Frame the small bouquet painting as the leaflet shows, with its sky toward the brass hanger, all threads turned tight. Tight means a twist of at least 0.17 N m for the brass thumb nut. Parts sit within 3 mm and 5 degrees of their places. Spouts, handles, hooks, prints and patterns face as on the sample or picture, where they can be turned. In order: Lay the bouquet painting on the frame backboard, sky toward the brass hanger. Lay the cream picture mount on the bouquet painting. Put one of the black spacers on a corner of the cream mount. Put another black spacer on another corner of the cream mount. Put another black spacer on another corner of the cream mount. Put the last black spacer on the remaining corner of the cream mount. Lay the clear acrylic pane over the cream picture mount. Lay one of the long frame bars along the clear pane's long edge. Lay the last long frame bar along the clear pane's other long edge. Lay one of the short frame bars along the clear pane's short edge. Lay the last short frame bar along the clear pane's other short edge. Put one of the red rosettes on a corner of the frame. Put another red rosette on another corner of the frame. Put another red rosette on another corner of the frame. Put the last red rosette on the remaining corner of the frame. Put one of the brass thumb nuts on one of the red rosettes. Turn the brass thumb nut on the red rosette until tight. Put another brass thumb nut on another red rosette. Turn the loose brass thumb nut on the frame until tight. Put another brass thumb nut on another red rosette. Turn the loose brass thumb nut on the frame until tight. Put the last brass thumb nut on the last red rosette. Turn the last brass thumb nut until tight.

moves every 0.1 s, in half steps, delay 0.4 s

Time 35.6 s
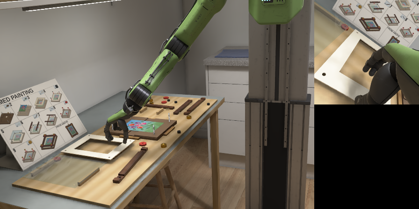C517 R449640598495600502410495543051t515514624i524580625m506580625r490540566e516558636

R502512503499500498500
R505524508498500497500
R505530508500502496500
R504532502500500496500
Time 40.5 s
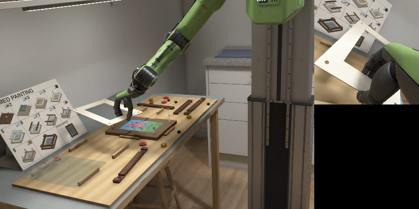C517 R456621619489599508427486567033t515523624i523570625m506571625r490542556e520553656

B463499520
B454499525
R503496503 B446499528
B440498530
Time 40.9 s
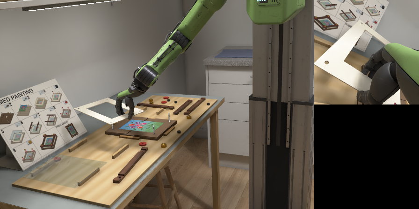C517 R458621620489599508426486566033t515523624i523570625m506571625r490542556e522553660

B436498534
B434498534
R501500502 B433498534
B434498534
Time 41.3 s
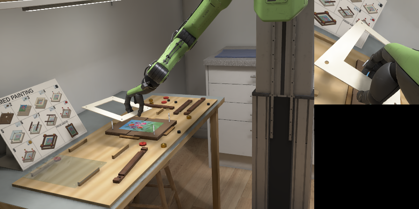C517 R469621628488599507421486560033t515523624i523570625m506571625r490542556e529553672

B437498533
B442498530
B449498527
B457499522
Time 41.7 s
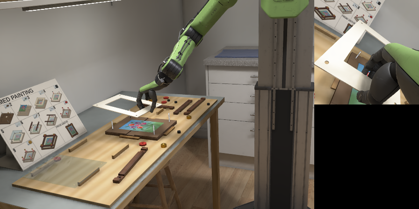C517 R482621639487599506415486551033t515523624i523570625m506571625r490542556e537553688

B466499516
R499500498 B476499511
B488500506
hold
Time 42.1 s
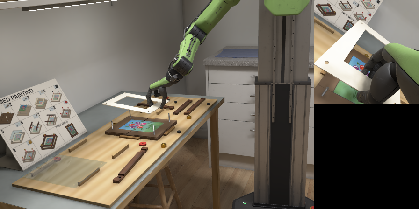C517 R491621648487599504411486544033t515523624i523570625m506571625r490542556e542553701

hold
R498516496499500498500 B500500500
R498532501498502495500
R501544506497502493500
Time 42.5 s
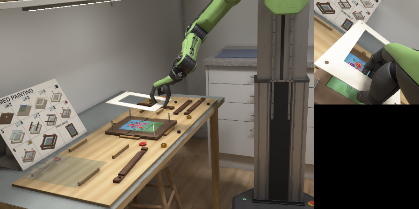C517 R494621651487599504410486542033t515523624i523570625m506571625r490542556e543553706

R500550504497502493500
R498544501498502495500
R499534498498500495500
R500518500
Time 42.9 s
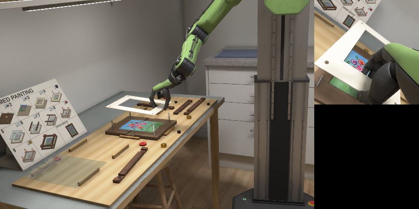C517 R493627651490599503410490543033t515523624i523570625m506571625r490542556e545556704

hold
hold
hold
hold
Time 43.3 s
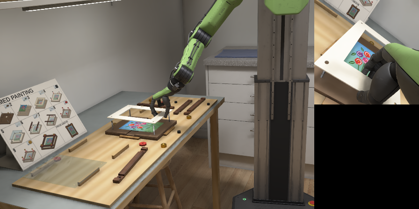C517 R493635651495600502410494543033t515523624i523570625m506571625r490542556e547559702

hold
R501496502
hold
hold
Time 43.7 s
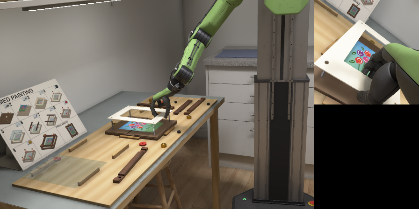C517 R493635651495600501410495543033t515523624i523570625m506571625r490542556e547559702

hold
R498504501
R496508502
R497510503502502499500
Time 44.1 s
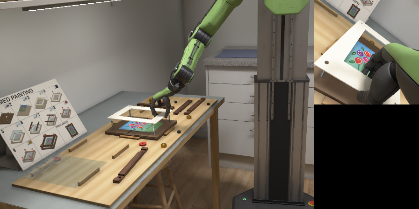C517 R494635651494600501410494543033t515523624i523570625m506571625r490542556e547558702

R497512503
R499512503499500498500
R499510503
R501506502
hold
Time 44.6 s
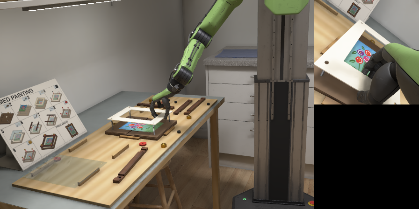C517 R493637651495600502410495544033t515523624i523570625m506571625r490542556e548559700

R500498500
hold
R498500501
R498516501499500498500
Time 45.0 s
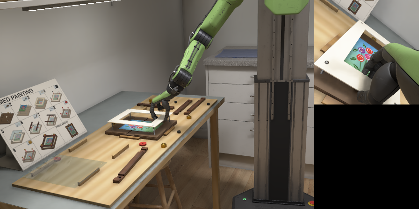C517 R493639652496600501410496544033t515523624i523570625m506571625r490542556e548560700

R500532500498500496500
R500534500498500495500
R498528501498500496500
R498516501
hold
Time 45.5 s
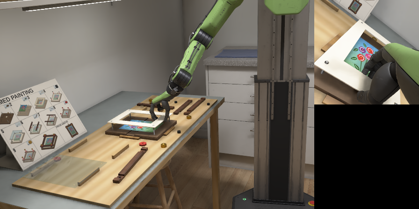C517 R493642652498600501410498544033t515523624i523570625m506571625r490542556e549561698

hold
hold
Rt501510498i500494499m500495498r500501500
Rt501500500i500499500m500499500r500500501
